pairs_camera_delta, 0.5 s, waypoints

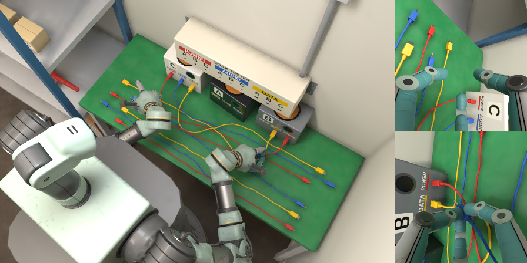R 224 83 1361, 66 -6 75, -60 56 57, 5, tips 0 -6 144, 14 5 146, -10 4 146. L -207 -148 1412, -35 -48 81, -29 -76 -58, 45, tips 0 30 146, 26 -15 147, -27 -15 147. Base. Camera 1372, -3 -38 -93

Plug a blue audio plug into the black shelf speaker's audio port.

R: position x=-12 y=-57 z=+34 rotation rx=-0.2 ry=-7.9 rz=-22.7 grip=-5 thumb thumb_x=+0 thumb_y=+6 thumb_z=-3 index index_x=-14 index_y=-4 index_z=-6 middle middle_x=+15 middle_y=-7 middle_z=-8 | L: position x=-16 y=+11 z=+40 rotation rx=-1.9 ry=-8.8 rz=-21.6 grip=+1 thumb thumb_x=+0 thumb_y=+0 thumb_z=+0 index index_x=+0 index_y=+0 index_z=+0 middle middle_x=+0 middle_y=+0 middle_z=+0 | base forward=+0 left=+0 turn_left=+0.0
